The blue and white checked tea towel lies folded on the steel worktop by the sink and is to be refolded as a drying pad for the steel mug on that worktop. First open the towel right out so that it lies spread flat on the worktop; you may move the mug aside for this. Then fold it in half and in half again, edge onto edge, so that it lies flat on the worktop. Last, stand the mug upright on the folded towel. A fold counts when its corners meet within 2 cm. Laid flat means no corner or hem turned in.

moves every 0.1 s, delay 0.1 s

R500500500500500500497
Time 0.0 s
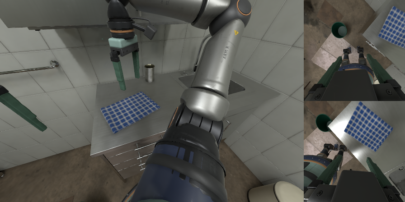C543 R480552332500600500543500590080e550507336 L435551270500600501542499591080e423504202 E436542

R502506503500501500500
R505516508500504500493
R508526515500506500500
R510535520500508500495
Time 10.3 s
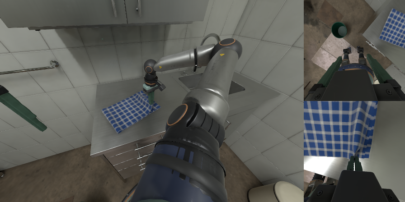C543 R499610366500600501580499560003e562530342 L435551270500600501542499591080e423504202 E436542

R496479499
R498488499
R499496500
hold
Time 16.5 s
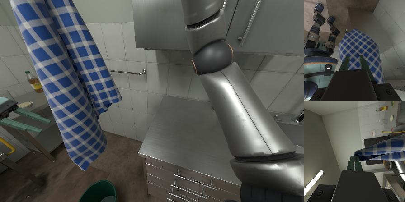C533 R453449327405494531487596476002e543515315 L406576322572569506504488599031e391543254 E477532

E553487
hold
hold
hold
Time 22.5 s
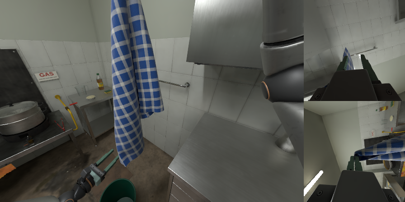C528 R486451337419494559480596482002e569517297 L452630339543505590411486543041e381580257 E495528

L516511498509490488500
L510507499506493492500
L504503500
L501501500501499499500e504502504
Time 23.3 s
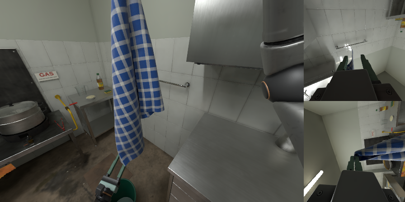C528 R486451337419494559480596482002e568517297 L460635338527483595404499527041e395597263 E495528

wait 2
L504502508500500500494
L507504516500500500488
L509505520
L509505520500500500496
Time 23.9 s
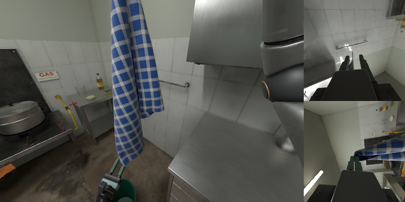C528 R486451337419494559480596482002e568517297 L462636342527483595404499527029e397598265 E495528

L509505518
L508505516
L504502509
L501501503
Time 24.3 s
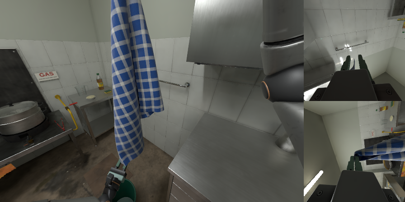C528 R486451337419494559480596482002e568517297 L465638350527483595404499527025e403601268 E495528

hold
hold
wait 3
L500500500500500500476
hold
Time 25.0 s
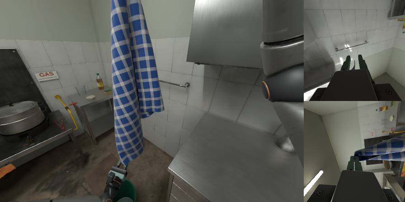C528 R486451337419494559480596482002e568517297 L465639351527483595404499527025e403601269 E495528

hold
hold
hold
hold
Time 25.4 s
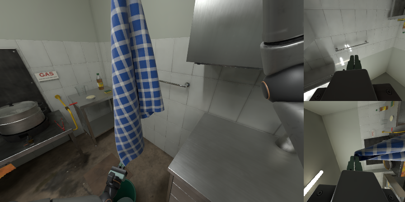C528 R486451337419494559480596482002e568517297 L465639351527483595404499527002e403601269 E495528

hold
hold
L500500500500500500515
hold
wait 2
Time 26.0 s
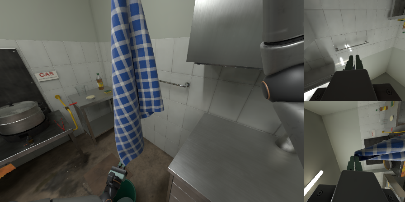C528 R486451337419494559480596482002e568517297 L465639351527483595404499527012e403601269 E495528

L500498499e500497503
L500493499
L500488499
L500486500
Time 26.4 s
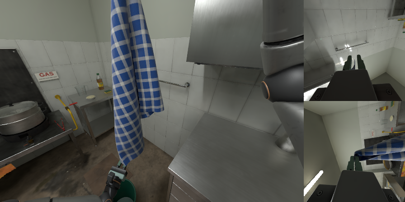C528 R486451337419494559480596482002e568517297 L466638350527483595404499527017e403600269 E495528

L501487500
L501493499
hold
hold
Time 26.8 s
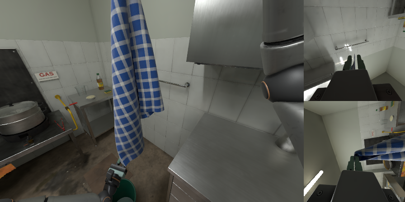C528 R486451337419494559480596482002e568517297 L466633350527483595404499527017e400598269 E495528

L499500500500500500484
hold
L500500500
hold
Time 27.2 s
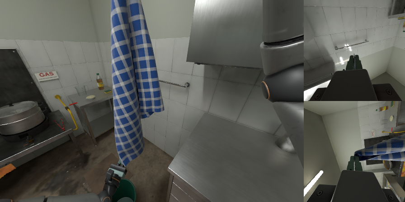C528 R486451337419494559480596482002e568517297 L466633350527483595404499527002e400598269 E495528

hold
hold
R505505498501500498500 L495492502
R511512495503501496500 L489481505502500501500
R518519492504501494500 L483468508504499503500e483480499
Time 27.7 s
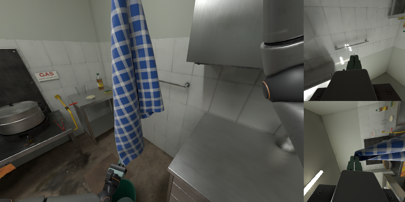C528 R487452336419495559481597482002e569517297 L465631350527483595404499527002e400597269 E495528

R522525491504500492500 L479460509504499504500e479474498
R525528490504500490500 L475455510505499504500e477472494
R525529489505500489500 L474453511505499504500e478473492
R524528488505500489500 L475454511505499504500e480474491
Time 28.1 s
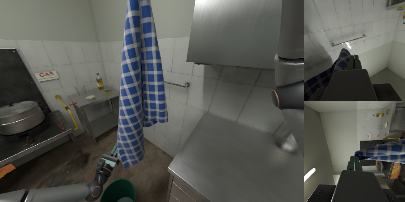C528 R496462333420500559492599489002e580524298 L456615354526479594404492525002e391587267 E495528

R525529488505500490500 L474454511505499504500e482475489
R526529489505500490500 L474454511505499504500e483476487
R526530489505500489500 L474453511505499504500e485475488
R524529489504500489500 L476453510505499504500
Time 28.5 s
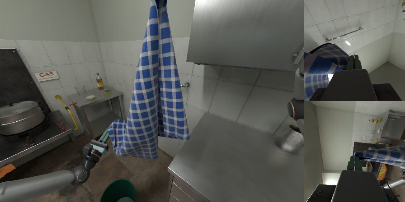C528 R507475327420508560507600497002e592531296 L444595359526474593404484523002e382575262 E495528

R523530490505500489500 L476452510505499504500
R522530490505500490500 L479453508505499504500
R522531491505501489500 L481450507505498504500
R520530492505500489500 L486449505505499504500e493481490
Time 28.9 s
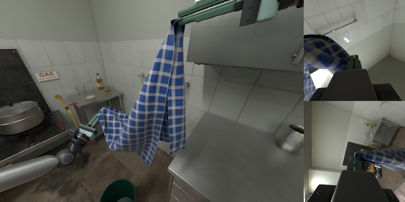C528 R518488323422515561523597505002e603539292 L434573364527469591405477520002e377566256 E495528

R518530493504499490500 L488448503505500505500
R516530494503499490500 L491448502503501508500
R515530494502498490500 L495447500501504510500
R513529495501497491500 L498448497500505510500
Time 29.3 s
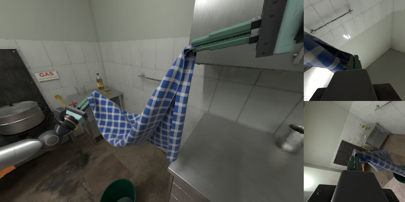C528 R526502319425523562538592512002e612546285 L428550365530466589407467518002e374559252 E495528

R512529496501497491500 L500446496501505511500
R510528497502497492500 L504448495501505511500e500482497
R509528497501497492500 L506448494500504510500e501481499
R508528497501497491500 L509448493500504510500e502489506
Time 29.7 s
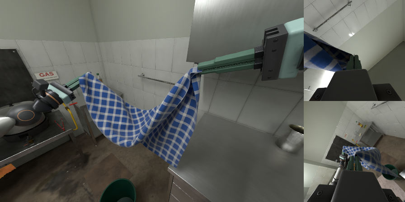C528 R532515318426531560549586516002e619553279 L428527364541471586415453525002e373552248 E495528

R507528498501497491500 L510448493500505510500e505496512
R506527499501497492500 L508450494500505510500e507493515
R505528500501497492500 L509449492501505510500e510484518
R504528500502497492500 L511449490501504510500e512479518
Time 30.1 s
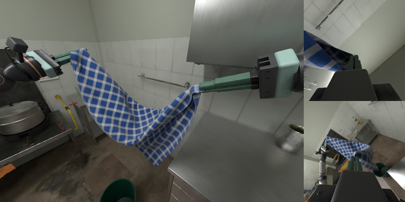C528 R535527317428540557559578520002e623557272 L432504362551478583425441530002e376547253 E495528

R503528500502497491500 L513449490500504511500e515474518
R502528500501496491500 L515451489500505511500e518470517
R501529501501496492500 L517453487501503510500
R499534502504494490500 L520454484502497509500
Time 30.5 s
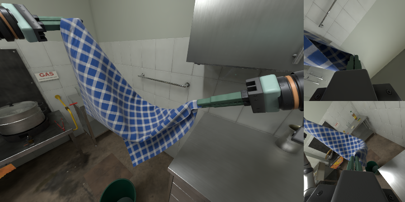C528 R536540317431547555567569525002e626560265 L437482357560487579438430535002e382536261 E495528

R497537502507490488500 L523456483504490508500
R495539503508488488500 L525458481505486507500
R493540504508488488500 L527461480506485506500
R490539505508488487500 L528463479506484506500
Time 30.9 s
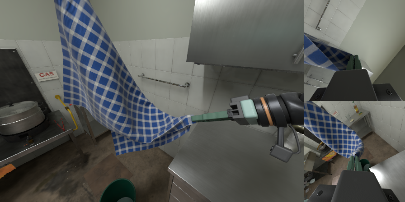C528 R534555318432554550573555540002e628562260 L447462350552490585444421525002e390521260 E495528

R488538505508488487500 L530465478506485506500e526462486
R487538506508488487500 L531465477505485506500
R488537506508488488500 L530466477505485506500
R488536506507489489500 L529468478506486506500e538473496
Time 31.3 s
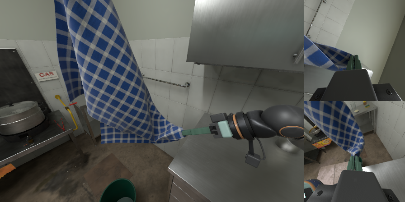C528 R529573321435561544573534559002e625568265 L461446341532487594449414506002e401504255 E495528

R488534506507490489500 L527470480505487506500e539480504
R492524505505492491500 L520478485504490504500e532488507
R495514502503495495500 L512487491503494502500e521494506
R497507501502498498500 L504494496e509498503
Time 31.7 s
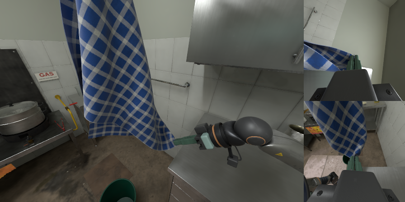C528 R525587323438567541566517573002e621575271 L472433332516483597457410491002e417495255 E495528

R499502500 Le502499502
L500500500500500500500
hold
hold
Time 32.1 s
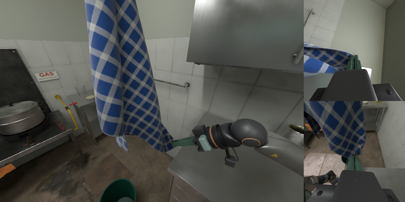C528 R524589323439568541565514574002e621576271 L473431331514482597457410489002e419494256 E495528

hold
hold
hold
hold
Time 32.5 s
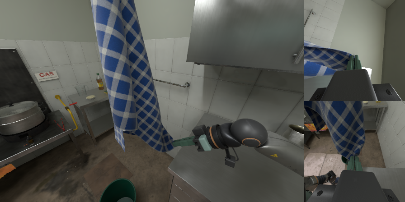C528 R524589323439568541566515574002e621576271 L473432331514482597457410489002e420494256 E495528

hold
hold
hold
hold
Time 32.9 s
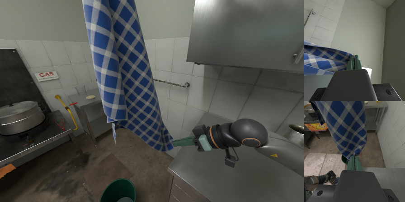C528 R524589323439568541566515574002e621576271 L473432331514482597457410489002e420494256 E495528

hold
hold
hold
hold
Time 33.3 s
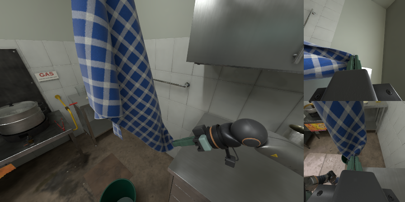C528 R524589323439568541566515574002e621576271 L473431331514482597457410489002e420494256 E495528

hold
hold
hold
hold
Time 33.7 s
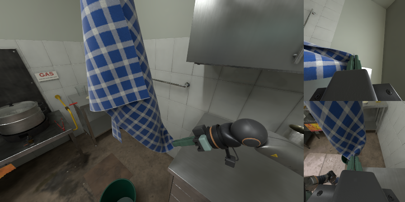C528 R524589323439568541566515574002e621576271 L473432331514482597457410489002e419494256 E495528

hold
hold
hold
hold
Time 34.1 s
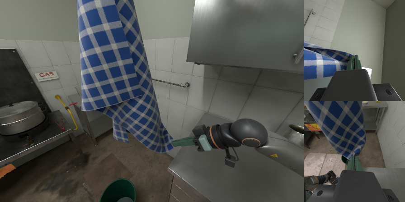C528 R524589323439568541566515574002e621576271 L473432331514482597457410489002e419494256 E495528

hold
hold
hold
hold
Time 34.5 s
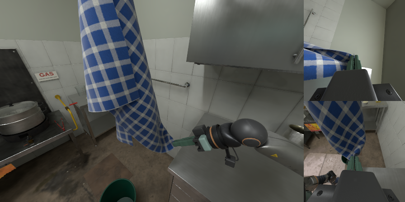C528 R524589323439568541566515574002e621576271 L473432331514482597457410489002e419494256 E495528

hold
hold
hold
hold
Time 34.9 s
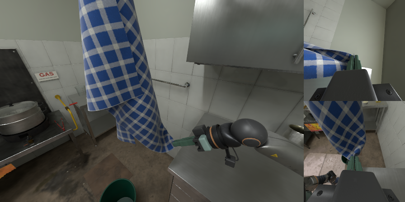C528 R524589323439568541566515574002e621576271 L473432331514482597457410489002e419494256 E495528

hold
hold
hold
hold
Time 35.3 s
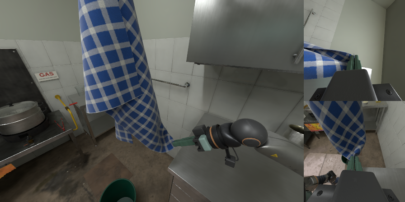C528 R524589323439568541566515574002e621576271 L473432331514482597457410489002e419494256 E495528

R500500500500500500538
hold
hold
hold
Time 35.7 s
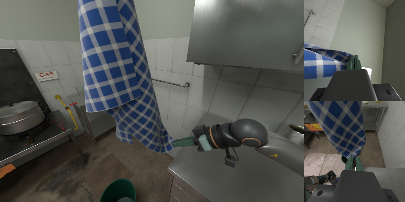C528 R524589323439568541566515574013e621576271 L473432331514482597457410489002e419494256 E495528

hold
hold
hold
hold
